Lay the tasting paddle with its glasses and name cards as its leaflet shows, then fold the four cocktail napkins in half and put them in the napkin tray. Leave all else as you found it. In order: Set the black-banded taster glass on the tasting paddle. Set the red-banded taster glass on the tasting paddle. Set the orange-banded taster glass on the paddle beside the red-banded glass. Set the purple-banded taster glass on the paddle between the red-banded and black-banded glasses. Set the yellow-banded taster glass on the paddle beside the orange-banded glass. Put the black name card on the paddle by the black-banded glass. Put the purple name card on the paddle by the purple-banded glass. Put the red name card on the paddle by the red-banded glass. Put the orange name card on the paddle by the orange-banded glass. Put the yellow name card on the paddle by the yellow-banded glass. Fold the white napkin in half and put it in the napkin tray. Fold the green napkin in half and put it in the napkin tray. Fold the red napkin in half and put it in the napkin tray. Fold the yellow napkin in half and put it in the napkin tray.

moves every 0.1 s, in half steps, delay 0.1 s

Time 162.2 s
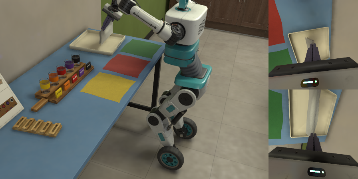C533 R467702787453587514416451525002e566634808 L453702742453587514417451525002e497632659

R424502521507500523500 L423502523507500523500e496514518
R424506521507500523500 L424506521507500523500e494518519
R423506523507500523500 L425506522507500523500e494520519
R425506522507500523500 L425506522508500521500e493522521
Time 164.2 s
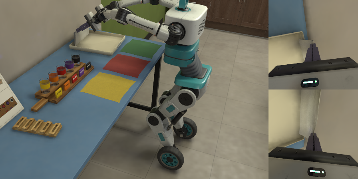C533 R421712801422557523445418516002e547658794 L408712755422557524445418516002e492653674

hold
hold
hold
hold
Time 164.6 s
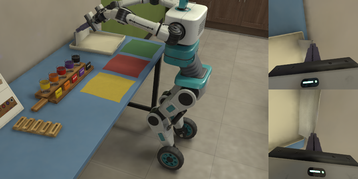C533 R421712801422557523445418516002e547658794 L408712755422557524445418516002e492653674

hold
hold
hold
hold
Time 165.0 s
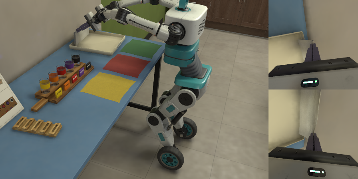C533 R421712801422557523445418516002e547658794 L408712755422557524445418516002e492653674

hold
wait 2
R500508500 L500508500
R502516501 L503518499
R507522498 L509524497
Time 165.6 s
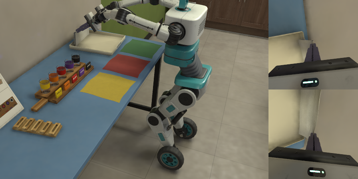C533 R421714801422557523445418516002e547658794 L408714755422557524445418516002e492653674

R514522496 L515522494
R523520493499500497500e509486511 L523520493499500497500
R530518493499500496500 L528520492497500495500
R530520491499500496500e512496521 L528518490497500495500
